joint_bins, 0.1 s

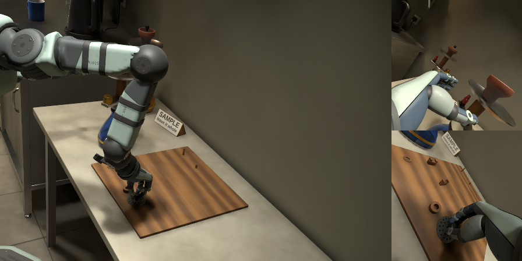R joints 139 72 -62 122 -53 28 -82, 205 -470 35, 0 0 -100, 94 -34 0, 8, tips 13 28 105, 20 48 106, 5 50 106, -8 34 54. L joints 77 16 54 112 -59 42 -36, 451 -139 270, 16 -99 -1, -99 -16 0, 76, tips 12 5 104, 18 -83 105, 3 -84 105, -10 -83 102. Torso joints 726. Base. Camera -751 -937 834, 84 28 -46, 39 -91 15

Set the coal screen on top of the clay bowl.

128 128 128 128 128 128 128 0 128 128 128 128 127 128 129 127 128 128 128 128 128 128 128 128 128 128 128 240 128 128 128 128 128 128 128 128 128 128 128 128 128 128 128 128
